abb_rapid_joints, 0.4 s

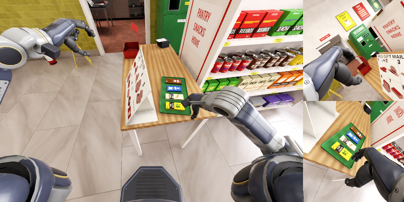R joints 60 63 -69 132 48 -103 51, 403 -199 925, 0 -1 -100, 100 1 0, 65, tips 15 7 124, 23 87 126, 7 87 125, -10 40 66, -22 39 59. L joints 72 84 -52 107 76 -47 16, 552 252 1182, 66 -24 -71, -67 24 -71, 62, tips 15 -8 124, 24 -85 125, 6 -85 125, -10 -41 66, -21 -39 60. Torso joints 490. Base. Head 0 50. Camera 113 -1 1347, 64 0 -77, 0 -100 0
T_ROB_R: MoveAbsJ [59.8,63.4,-69.1,132.4,47.5,-102.5,51.0], vmax, fine, tool0;
T_ROB_R: g_MoveTo 65.1;
T_ROB_R: Set_thumb [15.1,6.8,124.2];
T_ROB_R: Set_index [23.5,86.9,125.6];
T_ROB_R: Set_middle [6.8,87.0,125.5];
T_ROB_R: Set_ring [-10.1,40.2,66.0];
T_ROB_R: Set_little [-21.8,39.2,59.2];
T_ROB_L: MoveAbsJ [72.4,84.4,-52.5,107.3,75.6,-47.5,16.3], vmax, fine, tool0;
T_ROB_L: g_MoveTo 61.9;
T_ROB_L: Set_thumb [15.0,-8.2,124.5];
T_ROB_L: Set_index [23.5,-85.1,125.3];
T_ROB_L: Set_middle [6.1,-85.3,125.4];
T_ROB_L: Set_ring [-9.7,-40.7,66.3];
T_ROB_L: Set_little [-21.3,-39.3,59.7];
Set_torso [490.1];
Set_base [0.0,0.0,0.0];
Set_head [-0.1,49.9];

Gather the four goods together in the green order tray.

T_ROB_R: MoveAbsJ [59.5,63.6,-68.8,133.4,47.7,-103.3,51.8], vmax, fine, tool0;
T_ROB_R: g_MoveTo 65.0;
T_ROB_R: Set_thumb [15.4,7.0,124.2];
T_ROB_R: Set_index [23.5,87.1,125.6];
T_ROB_R: Set_middle [6.8,87.2,125.5];
T_ROB_R: Set_little [-21.4,39.1,59.7];
T_ROB_L: MoveAbsJ [73.4,84.2,-51.9,108.0,76.3,-47.7,16.0], vmax, fine, tool0;
T_ROB_L: g_MoveTo 62.1;
T_ROB_L: Set_thumb [14.6,-8.2,124.3];
T_ROB_L: Set_index [23.5,-85.2,125.3];
T_ROB_L: Set_middle [6.0,-85.4,125.5];
T_ROB_L: Set_ring [-9.8,-40.7,66.4];
T_ROB_L: Set_little [-21.1,-39.3,59.8];
Set_base [48.3,-32.2,-0.8];
Set_head [-0.2,49.9];
